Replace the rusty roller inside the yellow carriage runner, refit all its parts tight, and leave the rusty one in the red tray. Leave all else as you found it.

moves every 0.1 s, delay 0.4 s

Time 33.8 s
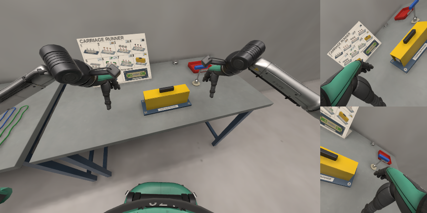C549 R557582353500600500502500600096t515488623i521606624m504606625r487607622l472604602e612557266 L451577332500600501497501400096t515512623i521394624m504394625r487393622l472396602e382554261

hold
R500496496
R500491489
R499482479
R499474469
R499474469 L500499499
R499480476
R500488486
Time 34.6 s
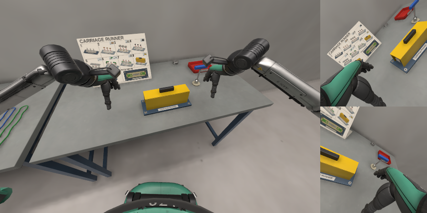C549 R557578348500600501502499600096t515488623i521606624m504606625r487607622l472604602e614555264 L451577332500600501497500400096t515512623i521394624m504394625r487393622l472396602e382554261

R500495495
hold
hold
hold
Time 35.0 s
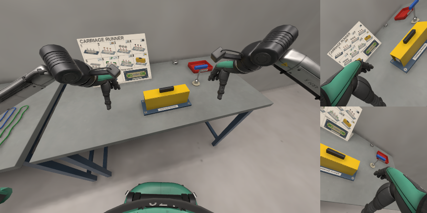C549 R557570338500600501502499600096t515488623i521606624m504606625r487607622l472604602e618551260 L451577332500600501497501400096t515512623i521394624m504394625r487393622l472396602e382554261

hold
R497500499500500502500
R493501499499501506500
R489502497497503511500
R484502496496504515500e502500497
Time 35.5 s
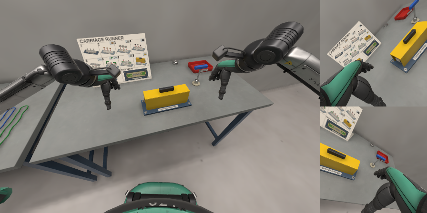C549 R557570338500600500502500600096t515488623i521606624m504606625r487607622l472604602e618551260 L451577332500600501497501400096t515512623i521394624m504394625r487393622l472396602e382554261

R480501495495505519500e503499496
R476499494494507523500e503500495
R473497493491509528500e503501493
R470493492488511532500e503501493
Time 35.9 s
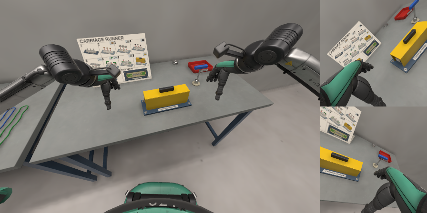C549 R552570337485599497505504600096t515488623i521606624m504606625r487607622l472604602e618551260 L451577332500600501497501400096t515512623i521394624m504394625r487393622l472396602e382554261

R469488491485514535500e503500493
R470483492482516538500e504501491
R472476494478517541500e504500491
R476470496474519544500e504501490
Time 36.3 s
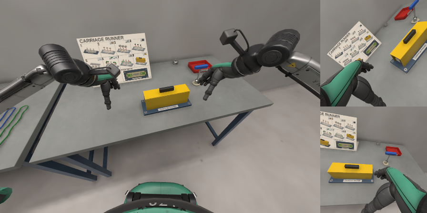C549 R539569333447584489513520597096t515488623i521606624m504606625r487607622l472604602e619551257 L451577332500600501497501400096t515512623i521394624m504394625r487393622l472396602e382554261

R482465500469521546500e504501490
R489461506465522548500e504500490
R498459512460522550500e504499490
R509460517456522552500e504499489
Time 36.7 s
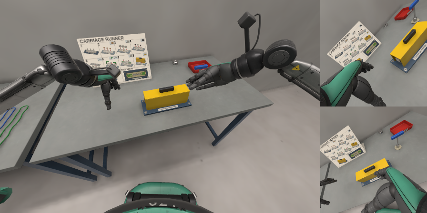C549 R525557331407536489513558580096t515488623i521606624m504606625r487607622l472604602e621552254 L451577332500600501497501400096t515512623i521394624m504394625r487393622l472396602e382554261

R519463523453522553500e504499488
R528469529451521554500e504499489
R536475532450520557500e504498490
R542483533451519559500
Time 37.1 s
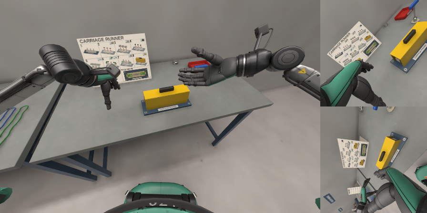C549 R524538336408466522475590535096t515488623i521606624m504606625r487607622l472604602e623551250 L451577332500600501497501400096t515512623i521394624m504394625r487393622l472396602e382554261

R544488531455518558500
R543494527460518557500
R540502522463518554500
R537512516464518551500
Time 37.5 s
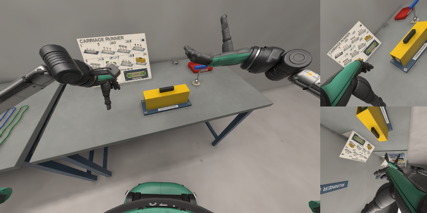C549 R540526351464449578414551494096t515488623i521606624m504606625r487607622l472604602e624550246 L451577332500600500497500400096t515512623i521394624m504394625r487393622l472396602e382554261

R532522510464518548500e499505498
R526532504464517545500
R521539497465517542500
R519541491466517537500
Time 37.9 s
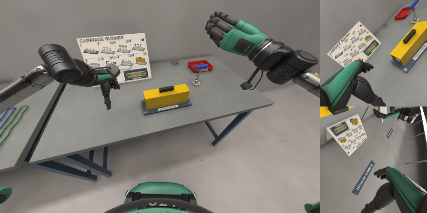C549 R559528362514495599404473512096t515488623i521606624m504606625r487607622l472604602e625550244 L451577332500600501497501400096t515512623i521394624m504394625r487393622l472396602e382554261

R518540486467517531500e500500498
R520536482468518525500e501499498
R520532478470517520500e502496497
R520527476472516516500e502494497
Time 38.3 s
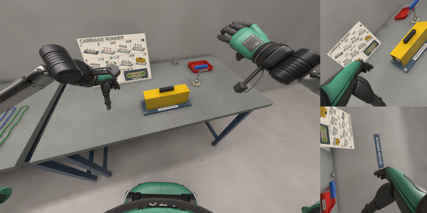C549 R569544362521550584437441551096t515488623i521606624m504606625r487607622l472604602e624552243 L451577332500600501497501400096t515512623i521394624m504394625r487393622l472396602e382554261

R518521476475514513500e502494497
R516515476478512510500e502493497
R513512476480510508500e502494498
R510508478483508506500e502495498
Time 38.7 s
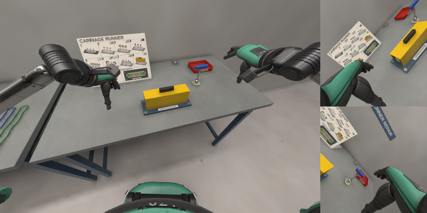C549 R578562351512590542478461589096t515488623i521606624m504606625r487607622l472604602e625550241 L451577332500600501497501400096t515512623i521394624m504394625r487393622l472396602e382554261

R508506481486507505500e501497499
R505503485489505504500
R503502489492503502500
R502500494496502501500
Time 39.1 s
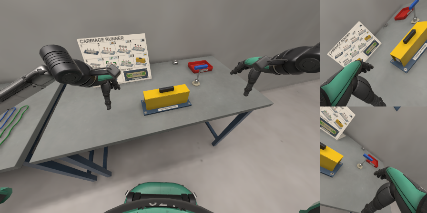C549 R583568340504599513496487599096t515488623i521606624m504606625r487607622l472604602e626547240 L451577332500600500497500400096t515512623i521394624m504394625r487393622l472396602e382554261

R501500497
R500500499499500500500
hold
hold
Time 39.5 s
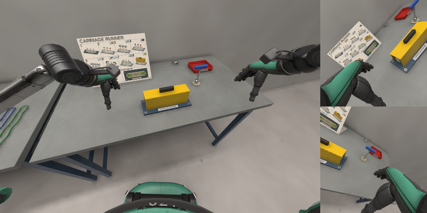C549 R585570335500600501502499600096t515488623i521606624m504606625r487607622l472604602e626546239 L451577332500600501497501400096t515512623i521394624m504394625r487393622l472396602e382554261

hold
B503495503
B509487509
B515477515
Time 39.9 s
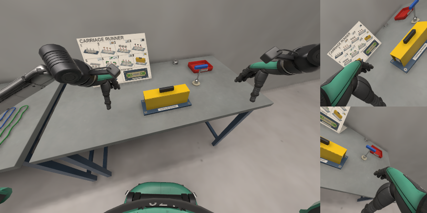C549 R585570334500600500502500600096t515488623i521606624m504606625r487607622l472604602e626546239 L451577332500600501497501400096t515512623i521394624m504394625r487393622l472396602e382554261

B521468521
B527460527
B532454531
B535449534
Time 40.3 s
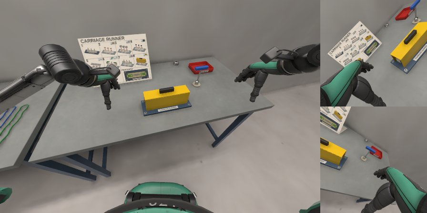C549 R585569334500600500502500600096t515488623i521606624m504606625r487607622l472604602e628547240 L451577332500600501497501400096t515512623i521394624m504394625r487393622l472396602e384554262

B537447536
B538446536
B537447535
B534451533
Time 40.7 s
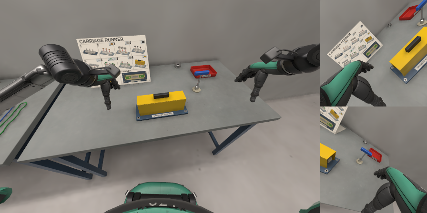C549 R585569334500600500502500600096t515488623i521606624m504606625r487607622l472604602e624546237 L451577332500600501497501400096t515512623i521394624m504394625r487393622l472396602e380554261

B530456530
B526463525
B520471520
B513481513
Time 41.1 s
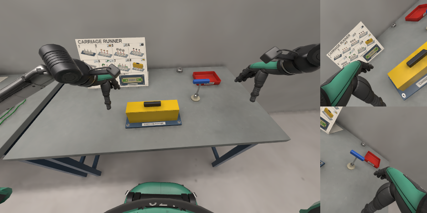C549 R585570334500600500502500600096t515488623i521606624m504606625r487607622l472604602e623546236 L451577332500600500497500400096t515512623i521394624m504394625r487393622l472396602e380554261

B506490506
hold
hold
hold
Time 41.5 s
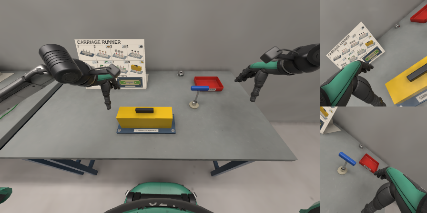C550 R585570334500600500502500600096t515488623i521606624m504606625r487607622l472604602e625546239 L451577332499600500497500400096t515512623i521394624m504394625r487393622l472396602e382554260

hold
hold
hold
hold
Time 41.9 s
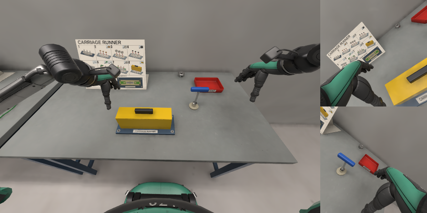C549 R585569334500600500502500600096t515488623i521606624m504606625r487607622l472604602e627547240 L451577332500600501497501400096t515512623i521394624m504394625r487393622l472396602e383554262

R507499496500501500500 L508501497t500499500i500501500m500502500r500502500l500501501
R515498494500502500500 L518503495t500493501i500507501m500507500r500507500l500505503
R519498493500502500500e505480482 L523504494t500489501i500512501m500512500r500512500l500508504
R518498494500502500500 L523504494t500485501i500514501m500512500r500512500l501508504
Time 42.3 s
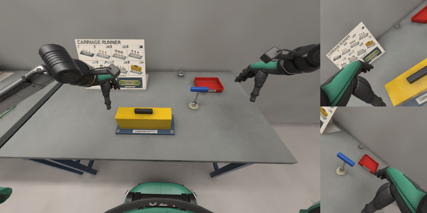C549 R585570334500600500502500600096t515488623i521606624m504606625r487607622l472604602e626546240 L451577332500600501497501400096t515512623i521394624m504394625r487393622l472396602e382554261

R518499493500502500500 L522504494t500487500i500512500m500512500r500512500l501508504
R519498493500502500500 L521504494t500488500i500511500m500512500r500512500l501507503
R524498491500503500500 L526505493t500487500i500511500m500512500r500512500l500509502
R534497487500504499500 L537507490500499500500t500486500i500512500m500512500r500512500l500511501
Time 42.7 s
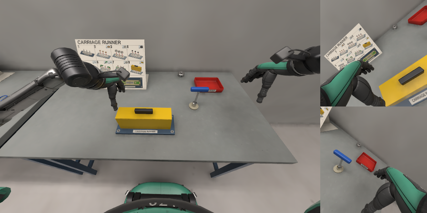C549 R592569332500600500505500600096t515488623i521606624m504606625r487607622l472604602e628541233 L460579330500600501497501400081t515501624i521406625m504405625r487404622l472403606e387558267

R543498484499505499500 L542508489t500489500i500511500m500512500r500512500l500512500
R546498483499506500500 L536507490t500492499i500504499m500502499r500506500l500508500
R541497484499505500500 L523504494501500500500t500502500i500501500m500501500r500501500l500501500
R530497488499503499500e497507492 L510501497t500499500i500502500m500503500r500502500l500504500
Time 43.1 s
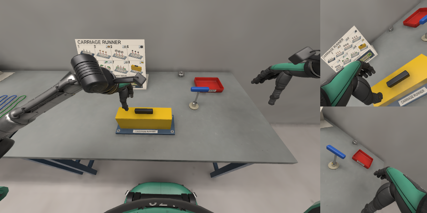C549 R603568328500600501509499600096t515488623i521606624m504606625r487607622l472604602e625555229 L472581327500600501498501400051t515486624i521420626m504419625r488419622l473414609e396563274

R518497493500502499500e499501495 Lt501487498i500509499m500506500
R508499497 Lt500501500i500501500m500501500r500501500l500501500
Lt500497500i500502500m500501500r500501500l500501500
Lt499506501i500497501
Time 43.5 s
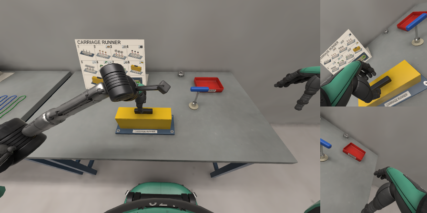C549 R620567321499600500516500599096t515488623i521606624m504606625r487607622l472604602e622562225 L482583324500600501498501400041t515481624i521425625m504424625r488425622l473421609e404567279

hold
L500502500l500501500
L500506501
L500510502
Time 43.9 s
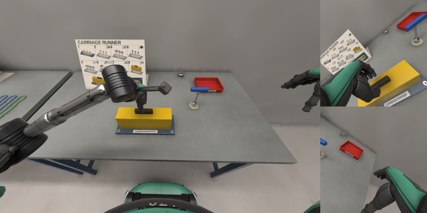C549 R622567321500600500517500598096t515488623i521606624m504606625r487607622l472604602e622563224 L482583324500600501498501400034t515477624i521429625m504427625r488427622l473424609e404567279

L500512501499500500500
L500513500
L499512500
L499509500
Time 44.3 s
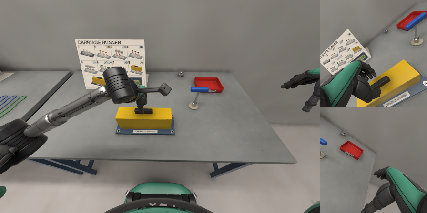C549 R622567321500600500517500599096t515488623i521606624m504606625r487607622l472604602e622563225 L482585324500600501498501400036t515479624i521428626m504428625r488427622l473425609e404568279

hold
hold
Lt500498500i500503500m500501500r500502500l500502500
Lt500495500i500506500m500505500r500505500l500505500
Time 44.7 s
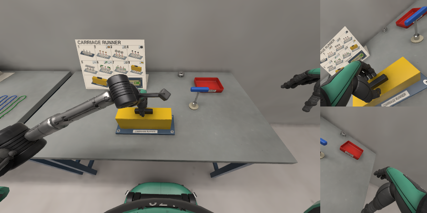C549 R622567321500600500517500599096t515488623i521606624m504606625r487607622l472604602e622563225 L482590324500600500498500400036t515479624i521428626m504428625r488427622l473425609e403569277

Li500506500r500505500l500505500
Lt500495500i500506500m500505500r500505500l500505500
Lt500496500i500506500m500505500r500505500l500505500
Lt500496500i500506500m500505500r500505500l500505500
Lt500496500i500506500m500505500r500505500l500505500
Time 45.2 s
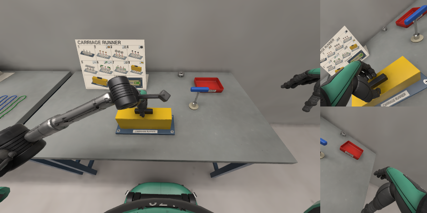C549 R622567321500600500517500599096t515488623i521606624m504606625r487607622l472604602e622562225 L482591324500600500498501400032t515477624i521431626m504429625r488429622l472427609e403570277

Lt500496500i500507500m500505500r500505500l500505500
Lt500496500i500503499m500505500r500505500l500505500
Lt500496500i500501499m500505500r500505500l500505500
Lt500499500i500503499m500501500r500506500l500505500
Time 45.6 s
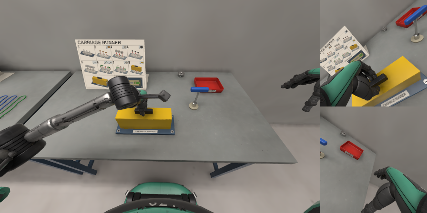C549 R622567321500600500517500599096t515488623i521606624m504606625r487607622l472604602e622563225 L482591324500600501498501400018t515471624i521439626m504436625r488436622l472434609e403570277

Lt501487496i499511497m500503498r500502499l500506500
Lt503472488i499519493m500507496r501505498
Lt505459479i498525489m500511495r501508497
Lt505461479r501507497
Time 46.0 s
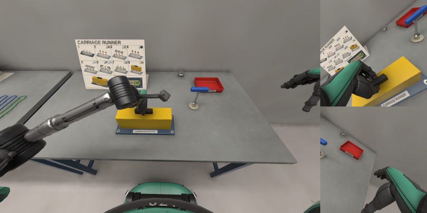C549 R622567321500600500517500599096t515488623i521606624m504606625r487607622l472604602e622563224 L482591324500600501498501400013t515469625i521441626m504441626r487441622l472440609e403570277

L500497499t505461479i497525488m501511495l500501500
L500494499e499496503
L501489499t505462480i497526488
L501484499
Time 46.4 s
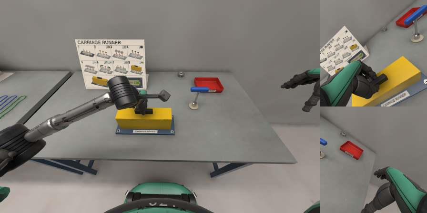C549 R622567321500600500517500599096t515488623i521606624m504606625r487607622l472604602e622563225 L482591324500600501498501400010t515467624i522442626m503441625r487441622l472445609e403570277

L500479499
L500471500
L500467500
L500466500e505483514
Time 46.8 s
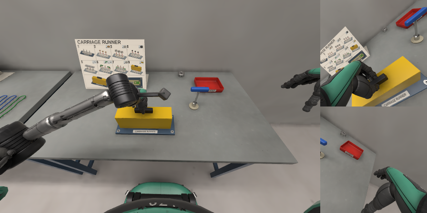C549 R622567321500600500517500599096t515488623i521606624m504606625r487607622l472604602e622562224 L482587324500600501498501400010t516467624i522442626m504441625r488441622l472446609e403568278

L500470500e500477514
L500474500e498475512
L499482508e496478508
L497489520e497484505
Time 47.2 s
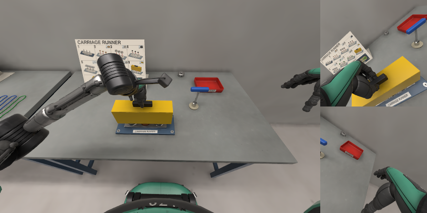C549 R622567321500600500517500599096t515488623i521606624m504606625r487607622l472604602e622562224 L482575324500600501498501400010t516467624i521442626m504442625r488442622l472446609e406563283

L495497535e500491504
L494502547
L494515549
L494529544t502462480i498527487r500504498
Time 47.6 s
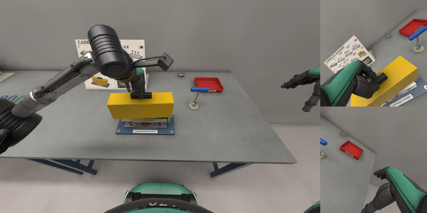C549 R622567321500600500517500599096t515488623i521606624m504606625r487607622l472604602e622563225 L482568327500600501498501400009t517466624i521442627m504442625r488443621l472446609e405556286

L495539538
L495541536
L496536529
L497526521
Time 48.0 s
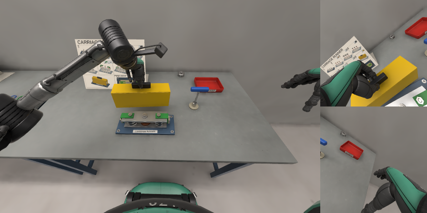C549 R622567320500600500517500599096t515488623i521606624m504606625r487607622l472604602e622562224 L479573347500600500498500400009t517466624i521442627m504442625r488443621l472446609e406555288

L499514511
hold
hold
L500499499501500500500
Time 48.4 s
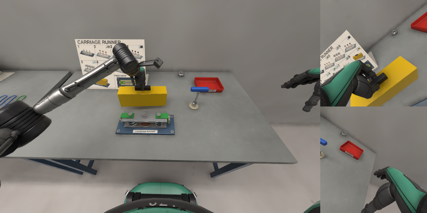C549 R622567320500600500517500599096t515488623i521606624m504606625r487607622l472604602e622562224 L478588360500600500498500400009t517466624i521442627m504442625r487443621l472446609e409560287

hold
L500500500501500499500
L499502499t501462480r501504499
L498504498502500498500
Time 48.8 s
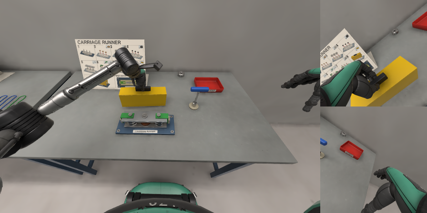C549 R622567321500600500517500599096t515488623i521606624m504606625r487607622l472604602e622562225 L478590361500600501498501400009t517466624i521442627m504442625r487443621l472446609e409560287

L498505497502500498500
L497505497502500498500
L497505497502500497500
L498505498t500476490i499517493m500506497r500503499
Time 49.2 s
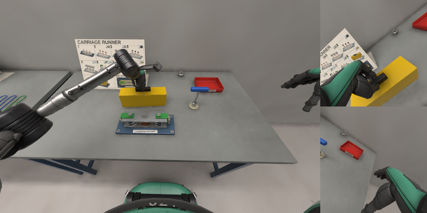C549 R622567320500600500517500599096t515488623i521606624m504606625r487607622l472604602e622562224 L477591361502600502498502400009t516466624i521442627m504442625r488443621l472446609e408561286

L499502499501500499500t500496499i500503499m500501500r500501500
Lt500501500i500499500m500499500r500499500l500499500
Lt500501500i500498500m500498500r500498500l500498500
Lt500501500i500498500m500498500r500497500l500497500
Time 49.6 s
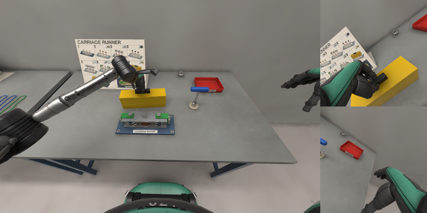C549 R622567321500600500517500599096t515488623i521606624m504606625r487607622l472604602e622562224 L477593360505600505498505400009t516466624i521441627m504442625r488443622l472446609e406563283

Lt500502500i500498500m500497500r500497500l500496500
Lt499506500i500492499m500493500r500493500l500492500
Lt499510500i500490499m500490500r500489500l499487500
Lt499507500i500492499m500492500r500491500l500490500
